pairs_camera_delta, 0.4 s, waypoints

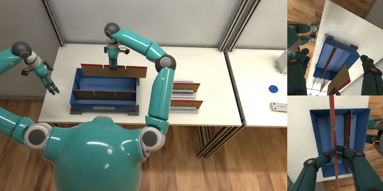R -162 -159 1166, -7 61 79, 0 79 -61, 0, tips 0 -7 144, 12 7 146, -12 7 146. L -456 -79 1063, 16 44 88, -33 -82 47, 126, tips 0 75 145, 12 -74 147, -12 -74 147. Base. Camera 1150, 4 -51 -86

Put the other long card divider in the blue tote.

R: position x=-57 y=+9 z=+2 rotation rx=+0.1 ry=-0.6 rz=+0.3 thumb thumb_x=+0 thumb_y=+21 thumb_z=-12 index index_x=+0 index_y=-20 index_z=-10 middle middle_x=+0 middle_y=-20 middle_z=-10 | L: position x=+0 y=+0 z=+0 rotation rx=+0.0 ry=+0.1 rz=+0.0 | base forward=+0 left=+0 turn_left=+0.0
